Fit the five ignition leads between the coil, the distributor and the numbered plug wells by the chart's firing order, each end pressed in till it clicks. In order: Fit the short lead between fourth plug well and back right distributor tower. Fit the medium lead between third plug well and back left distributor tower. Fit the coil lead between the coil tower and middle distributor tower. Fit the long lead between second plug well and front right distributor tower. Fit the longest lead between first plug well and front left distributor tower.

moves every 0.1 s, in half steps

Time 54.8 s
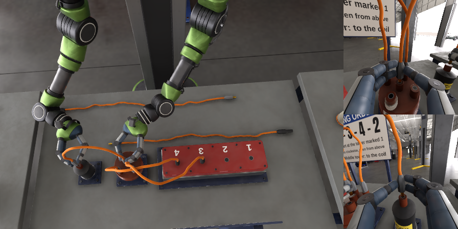C565 R413712306531498405405501469011t500487644i512515646m488515646e419661409 L456716309471509405405506529011t500513643i512486645m488486645e530661415

R504512500 L502512499
R503508501
hold
hold
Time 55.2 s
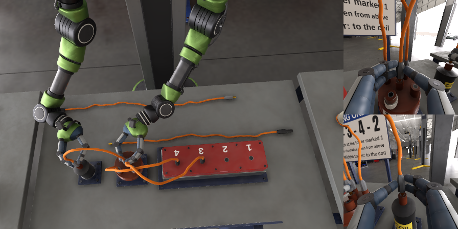C565 R413713306531498405405500469011t500487644i512515646m488515646e418660408 L456717309471509405405506529011t500513643i512486645m488486645e529660414

hold
hold
R503504501 L501506502
R503510501 L501512502
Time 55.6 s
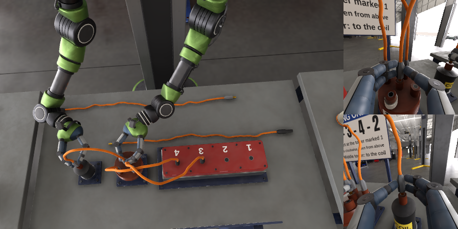C565 R413714306531498405405500469011t500487644i512515646m488515646e418660408 L456717309471508405405506529011t500513643i512486645m488486645e529660414

R503514501 L501516502
R503518501 L503520501
R503520501 L502520499
R503520501 L503522501
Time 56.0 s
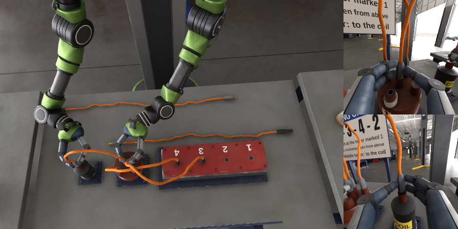C565 R413715306531497405405500469011t500487644i512515646m488515646e417659405 L456719309471508405405506529011t500513643i512486645m488486645e527660411

R503524501 L503524501
R503526501 L503528501
R503526501t500527485i500476489m500479490
R503518501 Lt500476487i500520491m500520491
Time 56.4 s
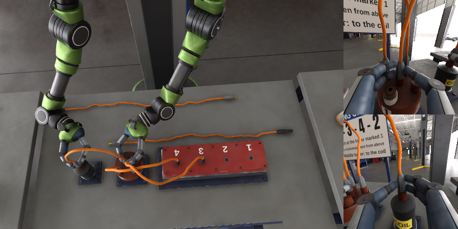C565 R413717306531496405405500469011t500487644i512515646m488515646e415659403 L456721309471507405405506529011t500513643i512486645m488486645e526659409

R503510501 L503510501
R503500501 L503502501
R503496501 L503498501
R503492501 L503494501
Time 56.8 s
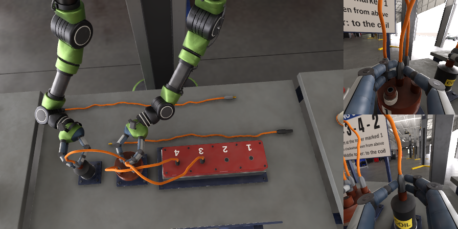C565 R413717306531498405405500469011t500487644i512515647m488515646e416659404 L456720309471508405405506529011t500513643i512485645m488485645e527659411

L503494501
hold
hold
L501494502498500501500
hold
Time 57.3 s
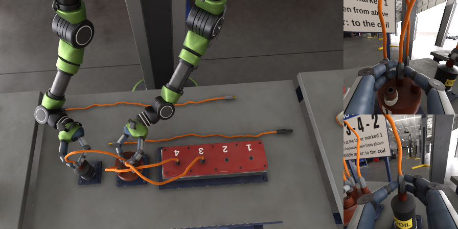C565 R413716306531499405405501469011t500487644i512515647m488515646e417660406 L456720309471509405405506529011t500513643i512485645m488485645e528660412

hold
hold
R502496503500500500500 L502498503500500500500
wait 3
Rt500517492i500485494m500487495 Lt500485493i500513495m500513495
Rt500503499i500497499m500498499 L503496501t500497499i500502499m500502499
R504494502497500499500t500499500i500501500m500501500 L503494501498500501500t500501500i500499500m500499500
Rt500498500i500502500m500502500 Lt500502500i500498500m500498500
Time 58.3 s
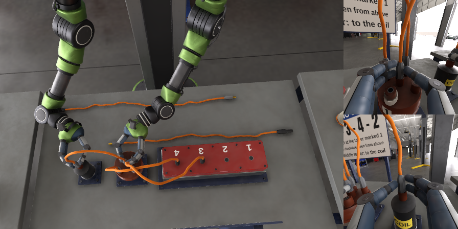C565 R413716306531498405405501469014t500485644i512517647m488517646e417660406 L456720309471509405405506529013t500514643i512484646m488484646e528660412

R503496501t500497500i500503500m500503500 Lt500502500i500498500m500498500
Rt500497500i500503500
Rm500502500
Rt500497500i500502500m500501500
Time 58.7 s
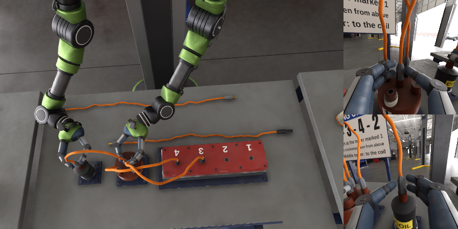C565 R413716306531498405405501469020t500482644i512519647m488520646e417660405 L456720309471508405405506529017t500516643i512482646m488482646e527660412

Rt500497501
Rt500497501 L502500503
R502498503
Rm500501501
R499498513t500499500 L505498511
R493498533m500501500 L512496533
